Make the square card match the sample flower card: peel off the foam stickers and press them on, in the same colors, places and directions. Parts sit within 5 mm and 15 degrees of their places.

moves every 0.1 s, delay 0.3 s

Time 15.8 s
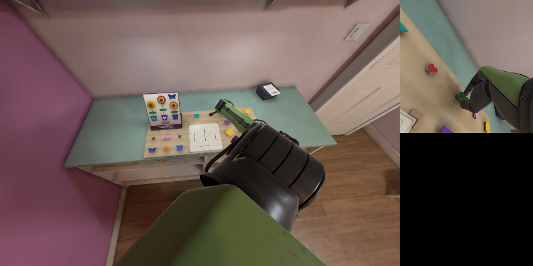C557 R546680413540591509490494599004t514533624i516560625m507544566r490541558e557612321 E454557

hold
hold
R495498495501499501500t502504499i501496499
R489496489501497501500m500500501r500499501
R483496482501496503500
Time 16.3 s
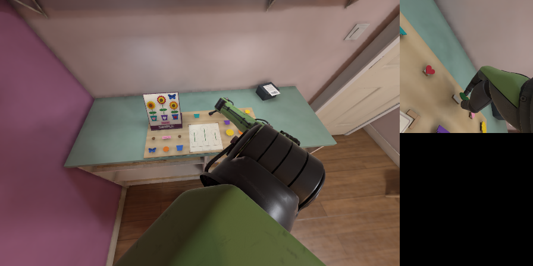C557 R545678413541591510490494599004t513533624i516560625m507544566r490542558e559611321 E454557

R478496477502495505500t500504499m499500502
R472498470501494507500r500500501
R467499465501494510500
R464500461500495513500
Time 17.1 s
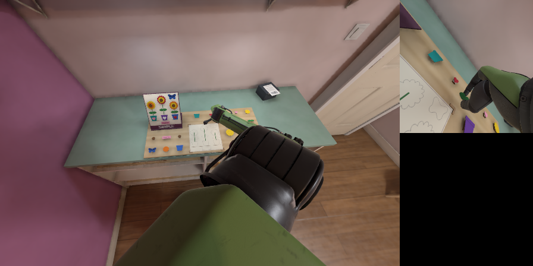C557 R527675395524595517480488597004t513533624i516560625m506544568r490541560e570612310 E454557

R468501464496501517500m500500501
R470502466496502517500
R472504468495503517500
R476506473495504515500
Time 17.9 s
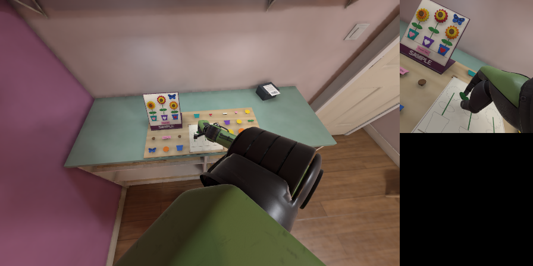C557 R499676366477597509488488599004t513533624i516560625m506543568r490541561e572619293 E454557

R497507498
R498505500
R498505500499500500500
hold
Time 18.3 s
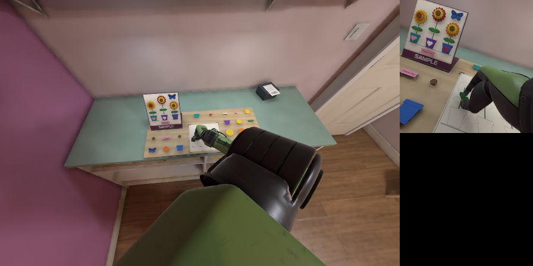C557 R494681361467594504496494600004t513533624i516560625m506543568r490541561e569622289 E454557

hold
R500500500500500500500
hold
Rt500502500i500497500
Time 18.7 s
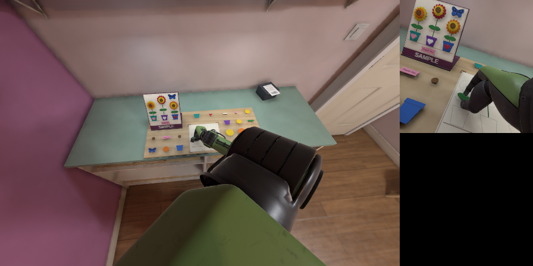C557 R493682361467594504497495600004t513533624i516560625m506543568r490541561e567624288 E454557

R499501500t500501500i500499500
Rt500499500i500501500
R500501500t500498500i500502500
Rt500496500i500503500
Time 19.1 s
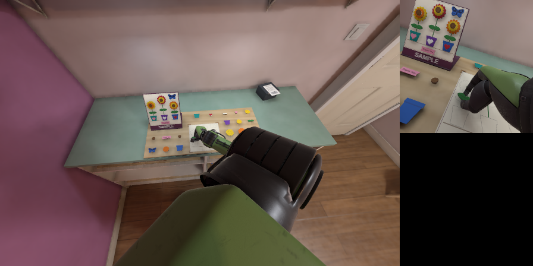C557 R493682361467594504497495600005t513533624i516560625m506543568r490541561e567624288 E454557

Ri500503500
R500500500t500496500
R500495498t500496500
R500490497501499501500t500496500
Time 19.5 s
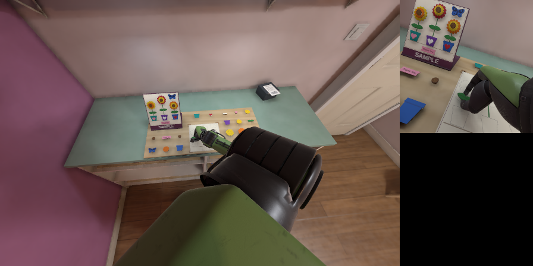C557 R493683361467594504497495600006t513532624i516562626m506544569r490541561e567624288 E454557

R500492498i500501500m500500502r500499502
Rt501500501i499501500r500499503
Ri499501500m500500502r500499504
Ri499501500m500500502
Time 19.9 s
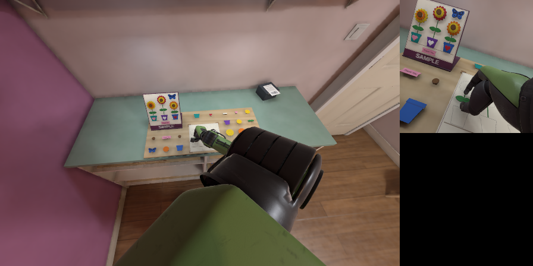C557 R493681360466594504496494600012t513528624i516564626m506544569r490541561e568623288 E454557

Rt501500500m500500502r500500502
Rm500500502
R499500498499500497500m500500502
R498501496497501492500m500500502
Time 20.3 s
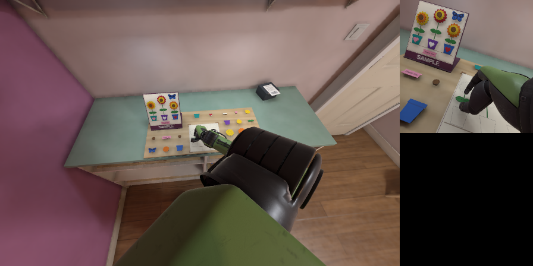C557 R493680360466594504496494600012t514528625i515566626m506543571r490540565e569623288 E454557

R497502494495501488500
R496501492493501487500
R497503493494500490500
R499508496496500495500
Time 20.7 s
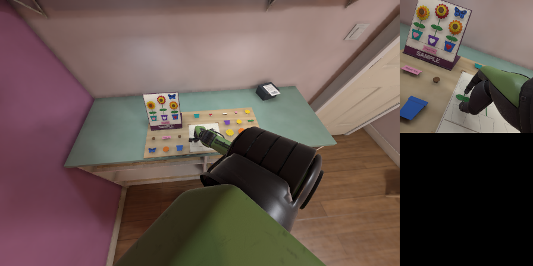C557 R493681359473596501496497600013t515527624i515566626m506543574r490540566e566624288 E454557

R500510499
hold
hold
hold
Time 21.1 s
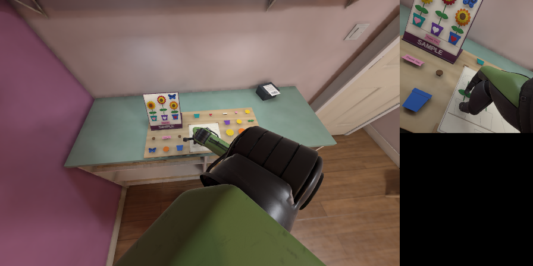C557 R493682357484599495497505600013t515527624i515566625m506543574r490540566e560627288 E454557

R500498498t500494500i500508500
R499489497501499500500i500510500
R489485500503497503500i500507500
R477488502503496505500i500501500
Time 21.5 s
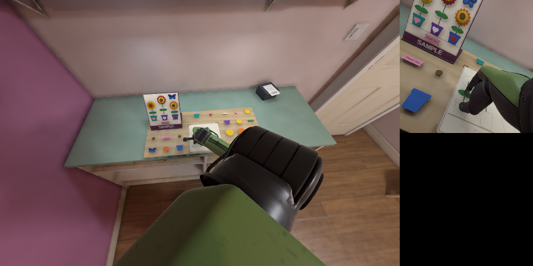C557 R493682357485599495497505600012t515527624i515565625m506543574r490540566e559627288 E454557

R465491504503495507500
R459494506503495509500
R456497506503496509500
R455500506502496509500
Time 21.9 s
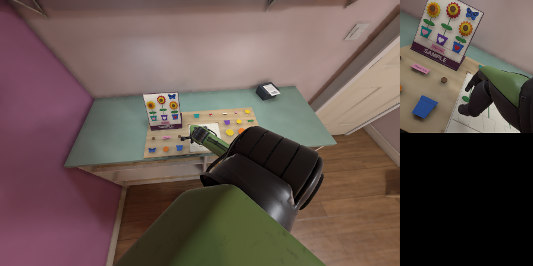C557 R486677357480598498492501600022t515522624i515573625m506543574r490540566e558628288 E454557

R455501506502496508500
R456502506502496507500
R462504505501497506500
R469506504501497504500
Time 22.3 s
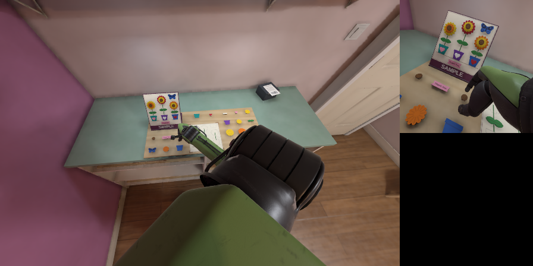C557 R467676360467595499486496599022t515521624i515573625m506543574r490540566e544632287 E454557

R478507503500498502500
R485508502
R493505501500500501500
hold
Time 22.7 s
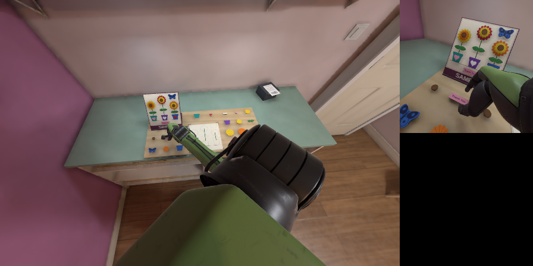C557 R451678362461592499481493598022t515521624i515573625m506543574r490540566e531634288 E454557

R500500500500500500500
hold
R500501500t501505500i500497500
R500508500499500499500t500513500i500489500
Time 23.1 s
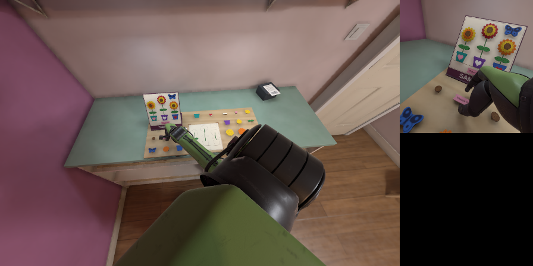C557 R448679363460592498481493598022t515521624i515573625m506543574r490540566e527634289 E454557

R500514501i500489500
R499511501499500499500t500505500i500489500
Rt500499500i500495500
Rt500503499i500498499
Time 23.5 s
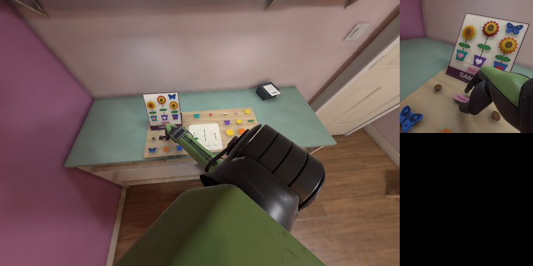C557 R448682363461592497481495598011t515529625i515567626m506543574r490540566e526634289 E454557

Rt501508498i501493497m500500498r500500498
Rt501513496i502489496m500500497r500500497
Rt501514496i502488496m500500497
R500501501m500500497r500500497
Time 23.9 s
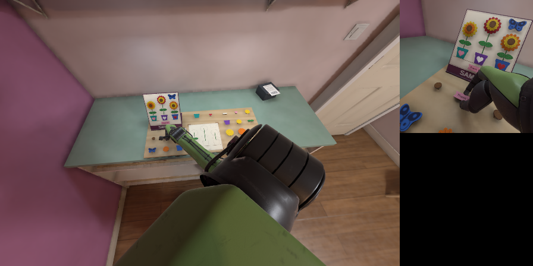C557 R448683363461592497480495598006t515531624i515561625m506543574r490540566e525634289 E454557

R500500501m500500497r500500497
Rm500500497
R500499501m500500497r500500497
R500498501
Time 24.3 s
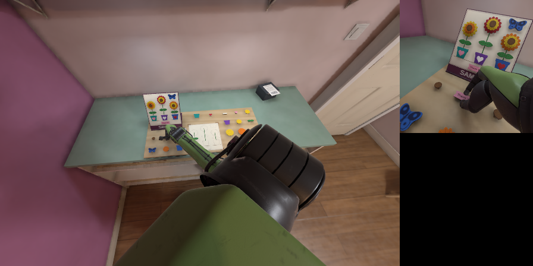C557 R448683363461592497481495598005t515533624i516561625m506544570r490540562e525634289 E454557

R500498501t501511497i502490497m500500497r500501497
R500498500t500507498i501495498m500500497
R500498500501500500500t500505499i500496499r500501499
R500495499501500501500t501505499m500501499r500501500
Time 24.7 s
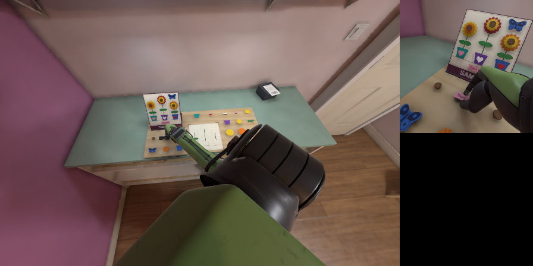C557 R448683363461592497481495598005t515533624i516561625m506544567r490540559e525634289 E454557

R500492499501500501500
R500490500501500501500m500500501
R501490500
R500493499501500500500
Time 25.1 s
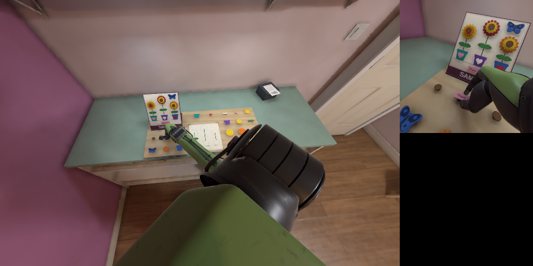C557 R448681363460592498481494598006t515532624i515562625m507544564r490542557e526634289 E454557

hold
hold
hold
hold
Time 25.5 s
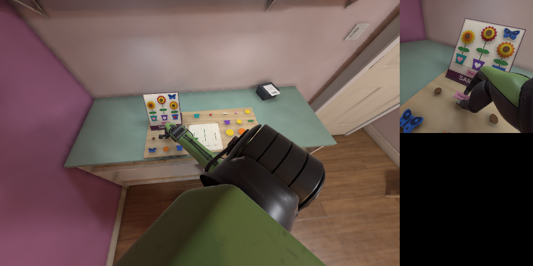C557 R448678363460592499480493598006t515533624i515562625m507544565r490542557e527634289 E454557

R500500500
R499501500
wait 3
R508498498501501501500t500504499i501495499m500500501r500500501
R516496495502501502500t500503499i501496499m500500502r500500502
R525496492503502503500
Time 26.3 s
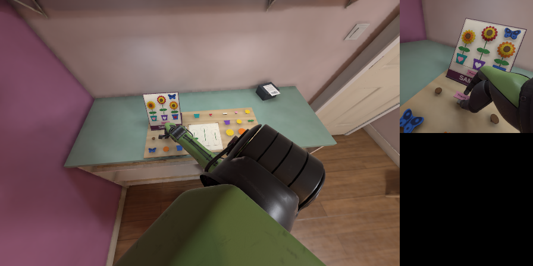C557 R448678363460592499480493598006t515533624i515562625m507544565r490542557e527634289 E454557

R533497490503502504500r500499502
R543498487503502503500m500500501
R549499485503501502500
R552500484
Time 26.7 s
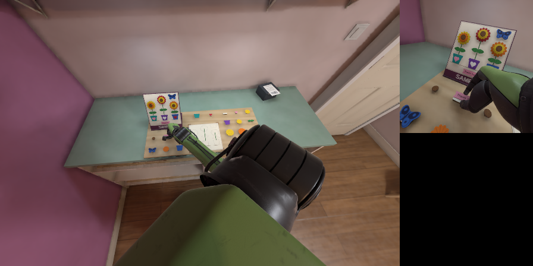C557 R454677361457590502482490598006t515532624i516562625m507544567r490542559e534634286 E454557

R553500484501499500500
R552500484501497498500
R551500485500495496500
R550501485498494494500m500500501
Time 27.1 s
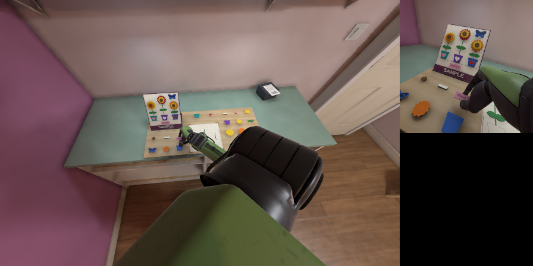C557 R474676355455589506484486598006t515532624i516562625m507544567r490541560e557629282 E454557

R548503486497495494500t501503499i500497499r500500501
R539507489495497495500
R529512491495501497500
R519514494495504499500
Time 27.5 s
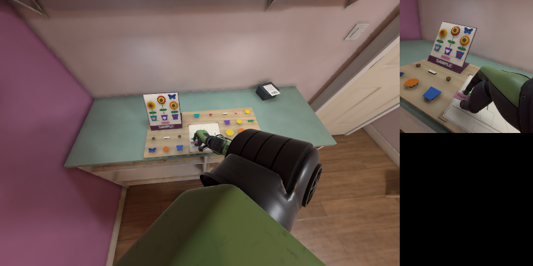C557 R497676349459591503477487596006t515532624i516562625m507544568r490541560e582614285 E454557

R511513497496505501500
R504508499498504501500
hold
R500500500
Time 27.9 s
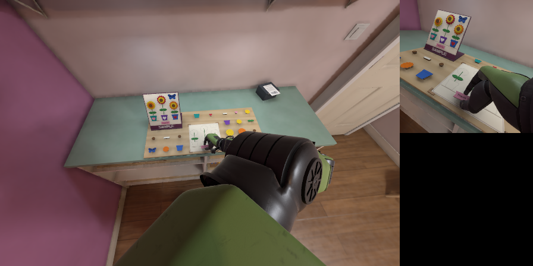C557 R510681345463593496477495597006t515532624i516562625m507544568r490541561e590605287 E454557

hold
R500500499500500500500t500502500
R500501499t500501500i500499500
Rt500499500i500501500
R500501500t500498500i500502500
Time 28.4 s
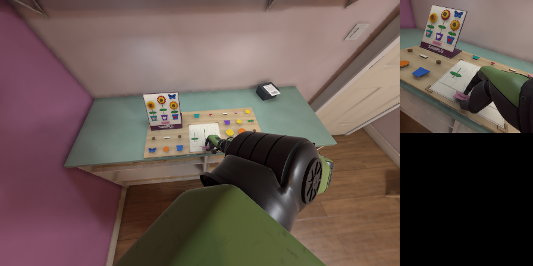C557 R512683344462592496480497598006t515532624i516562625m507544568r490541561e590605286 E454557

Rt500497500i500504500
Rt500497500
R500499499
R500494498500499500500t500498500
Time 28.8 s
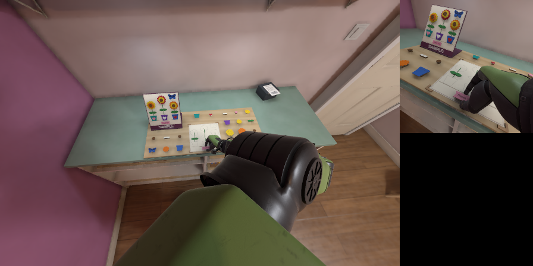C557 R512683344462592495480497598008t515530624i516563625m507544568r490541561e590606286 E454557

R500490497500498500500m500500502r500500501
R501492497m500499503r500499503
R501497499500499500500t500499500m500499503r500499504
R500499500i499501500m500500502
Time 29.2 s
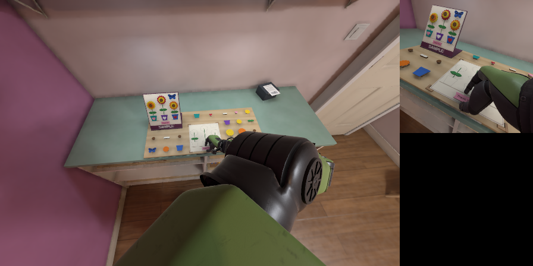C557 R512682344462592495480497598013t515528624i516566625m507544568r490541561e590605287 E454557

Rm500500502r500500502
R500500499500500499500
R499501499501501495500m499500502
R499502500501502491500m499501502
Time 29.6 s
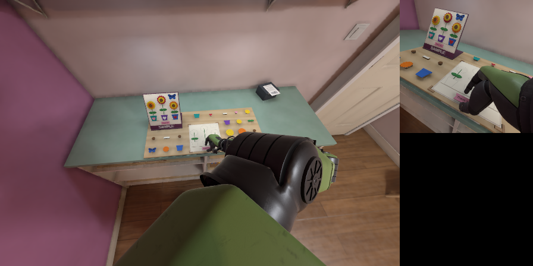C557 R512680343462592494478497597013t515527624i515567625m507543572r490540565e592602288 E454557

R499502499501501489500
R499501497501501489500
R499500497500501489500
R499499495499500489500
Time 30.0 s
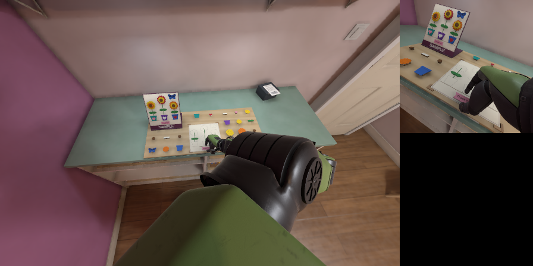C557 R512681343469595496479498598014t515527624i515568625m506543574r490540566e590605287 E454557

R499499494499500489500
R500500494498500490500
R500505496498500493500
R500509498498501497500
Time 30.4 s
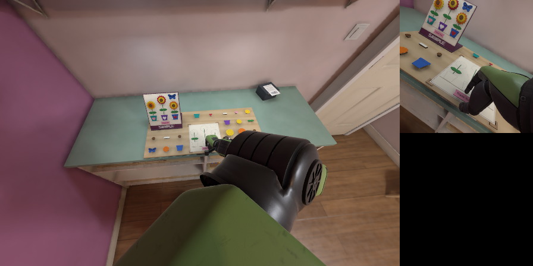C557 R512681342485599496480501598014t515527624i515568625m506543574r490540566e586610284 E454557

R500508499499501500500
hold
hold
R500498498500499499500t500496500i500505500
